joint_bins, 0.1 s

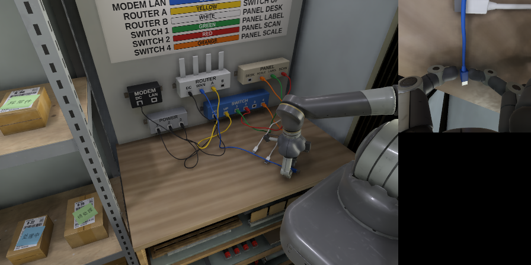R joints 92 91 70 126 -137 100 74, 387 -231 9, -9 -13 -99, 39 -92 8, 16, tips 0 -23 161, 30 125 157, 0 16 160, -30 122 160. Torso joints 883. Base. Camera 2 438 711, 68 -44 -59, -56 -82 -4

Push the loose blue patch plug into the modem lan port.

128 128 128 128 128 128 128 27 128 130 127 128 128 128 128 128 128 128 128 128 128 128 128 128
